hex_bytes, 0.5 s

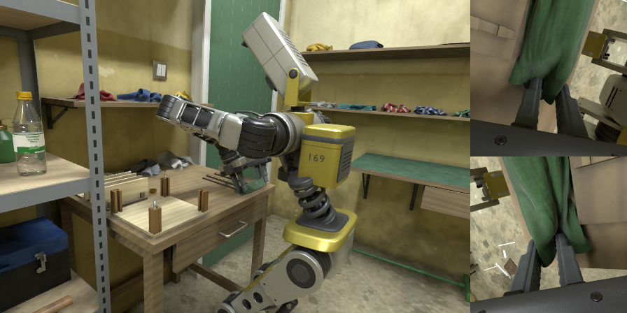R 149 360 1153, 26 90 -35, -71 43 56, 18. L 48 359 1014, 42 90 -14, 76 -43 -49, 18. Base. Camera 1182, 1 22 98, 100 -6 0

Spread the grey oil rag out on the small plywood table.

81C7E261F6F9813843D657F381F6189068267C6D6A800800800
